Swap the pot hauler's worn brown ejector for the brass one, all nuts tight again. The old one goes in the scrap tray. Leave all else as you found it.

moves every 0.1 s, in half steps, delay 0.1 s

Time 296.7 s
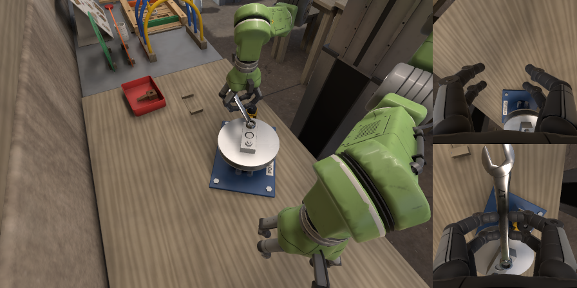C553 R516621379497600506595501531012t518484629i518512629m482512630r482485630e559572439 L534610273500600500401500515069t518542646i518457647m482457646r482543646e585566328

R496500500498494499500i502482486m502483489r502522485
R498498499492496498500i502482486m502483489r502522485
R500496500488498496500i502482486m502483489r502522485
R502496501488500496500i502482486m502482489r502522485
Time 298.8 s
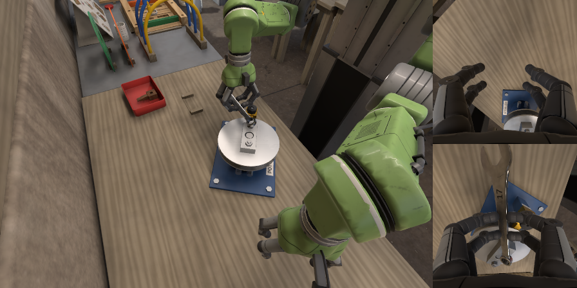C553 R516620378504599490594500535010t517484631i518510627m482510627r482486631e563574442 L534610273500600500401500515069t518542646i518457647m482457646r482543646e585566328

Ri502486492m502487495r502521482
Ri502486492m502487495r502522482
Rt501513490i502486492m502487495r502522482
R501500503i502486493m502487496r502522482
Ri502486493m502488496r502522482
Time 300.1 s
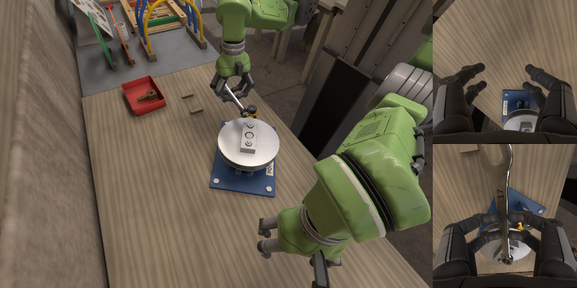C553 R504615387503600492594500535011t518484630i518511629m482512629r482487631e562571438 L534610273500600500401500515069t518542646i518457647m482457646r482543646e585566328

R411538574509496504500i502492496m502493498r502515487
R417554577509496504500i502491497m502493499r502515488
R426566577507496504500i502491496m502493498r502515487
R432574578506496505500i502491496m502493498r502515487
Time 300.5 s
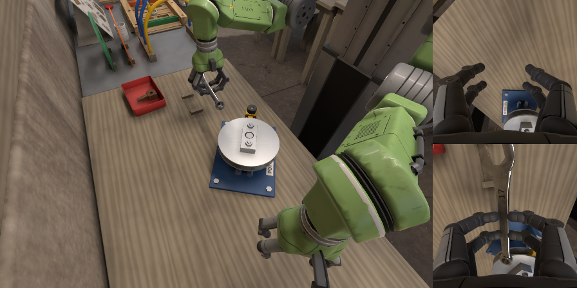C553 R488624401502600497593500538012t518485630i518512629m482512630r482487631e556573434 L534610273500600500401500515069t518542646i518457647m482457646r482543646e585566328

R440574571506496505500t500508494i502491496m502492498r502515487
R449574562506498505500i502491496m502493498r502515487
R464570545504498504500i502491496m502493498r502515487
R481562524i502491497m502493498r502515488
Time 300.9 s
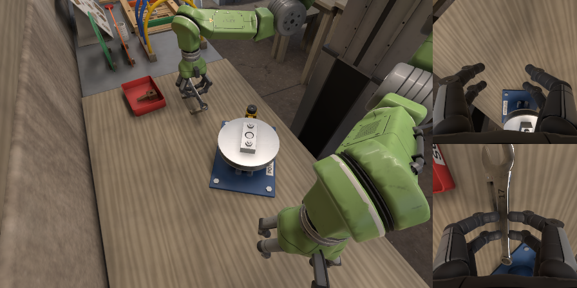C553 R475642416500600501592500540012t518485630i518512629m482513630r482487630e551576433 L534610273500600500401500515069t518542646i518457647m482457646r482543646e585566328

R493548510i502491497m502492498r502515488
R498534504i502491497m502492498r502515488
R502522501t500504497i501495498m501496499r501508494
R503512499t500499500i500499500m500499500r500501500
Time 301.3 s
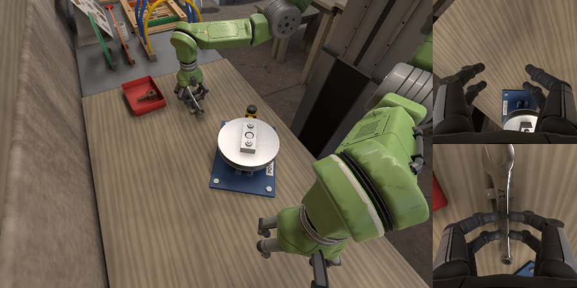C553 R474650418499600501592500540012t518485630i518512630m482513630r482487631e550577432 L534610273500600500401500515069t518542646i518457647m482457646r482543646e585566328

R503506499i500500499m500500499r500499500
R502502501t500498500i500502500m500501500r500499500
Ri500503499m500502499r500498499
Rt500497500i500503500m500503500r500497500
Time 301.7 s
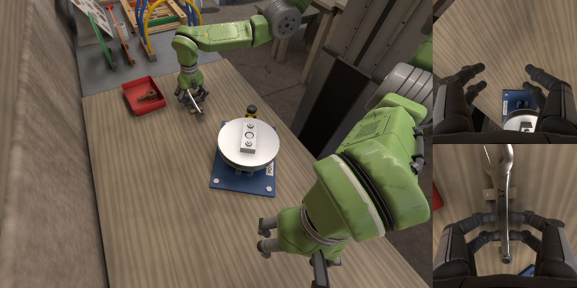C553 R474651418499600501592501540016t518482630i518514629m482514630r482485631e550578432 L534610273500600500401500515069t518542646i518457647m482457646r482543646e585566328

Rt500494500i500508500m500509500r500492499
Ri500508501r500493500
Ri500506501
Rt500499501
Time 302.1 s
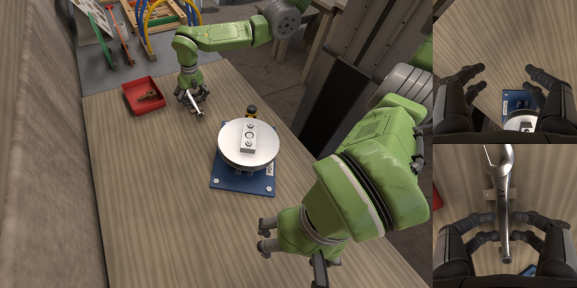C553 R474651418499600501592501540028t518477630i518521630m482521630r482479630e550578432 L534610273500600500401500515069t518542646i518457647m482457646r482543646e585566328

hold
Rr500499500
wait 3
R503500499
hold
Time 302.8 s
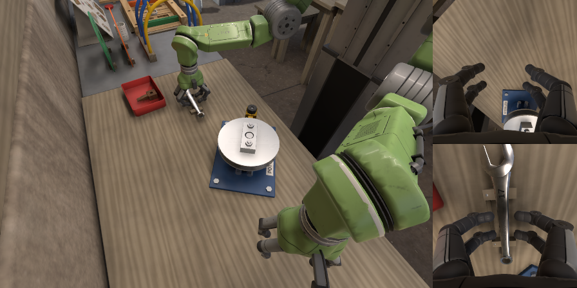C553 R474651417499600501592501540030t518477631i518522630m482523630r482477631e550578432 L534610273500600500401500515069t518542646i518457647m482457646r482543646e585566328

hold
hold
R502492501
R502486501
R502476501
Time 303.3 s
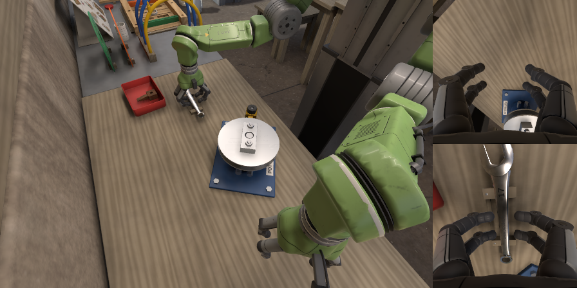C553 R475650417499600501592501540030t518477631i518522630m482523630r482477631e550578433 L534610273500600500401500515069t518542646i518457647m482457646r482543646e585566328

R504462502t500498500i500503501m500503501r500497500
R512444504t500492500i500509500m500508500r500492500
R526430506t500491501i500510501m500510501r500491501
R537418507m500507501
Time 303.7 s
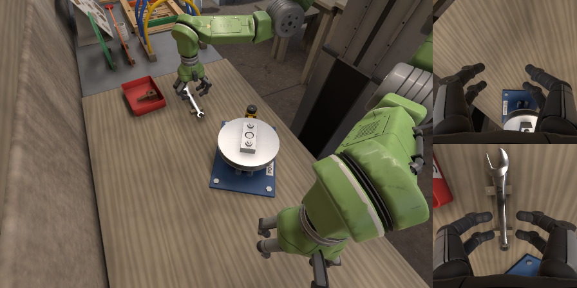C553 R477639418498600501592501540044t518470631i518529631m482529631r482471631e554576433 L534610273500600500401500515069t518542646i518457647m482457646r482543646e585566328

R543414508i500504501r500496501
R535432506e524474505 Le498502499
R522456505
R512478504
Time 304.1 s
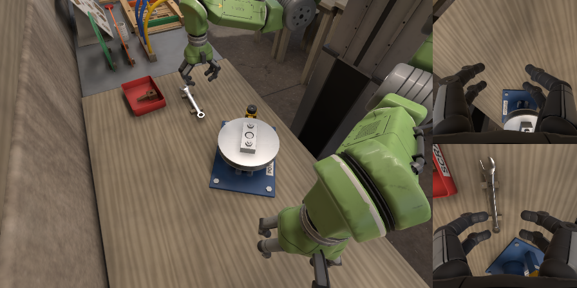C553 R484624419498600501592501540050t518467632i518533632m482532631r482467632e560571435 L534610273500600500401500515069t518542646i518457647m482457646r482543646e585566328

R505494503501500498500
hold
hold
R502498501
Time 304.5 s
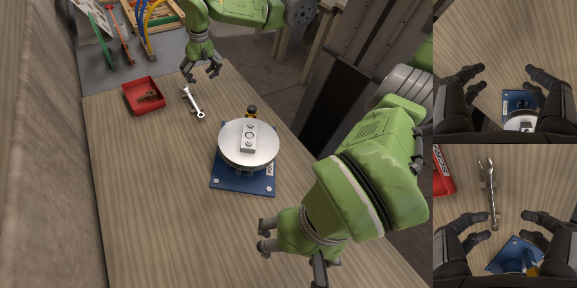C553 R484624419499600502592500540050t518467632i518533632m482532631r482467632e560571435 L534610273500600500401500515069t518542646i518457647m482457646r482543646e585566328

hold
hold
hold
hold
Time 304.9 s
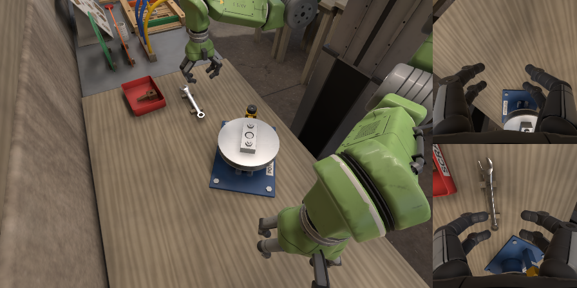C553 R484624419499600502592500540050t518467632i518533632m482532631r482467632e560571435 L534610273500600500401500515069t518542646i518457647m482457646r482543646e585566328

hold
hold
hold
hold
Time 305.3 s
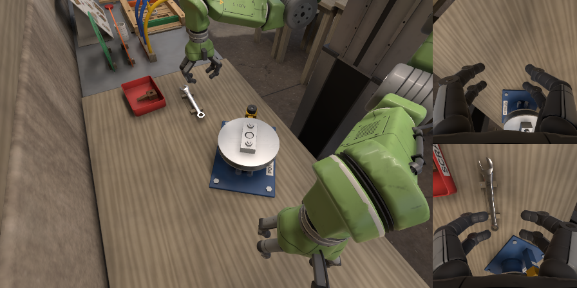C553 R484624419499600502592500540050t518467632i518533632m482532631r482467632e560571435 L534610273500600500401500515069t518542646i518457647m482457646r482543646e585566328

hold
hold
hold
hold
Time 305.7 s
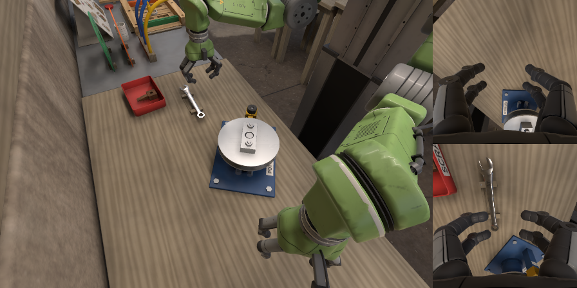C553 R484624419499600502592500540050t518467632i518533632m482532631r482467632e560571435 L534610273500600500401500515069t518542646i518457647m482457646r482543646e585566328

done
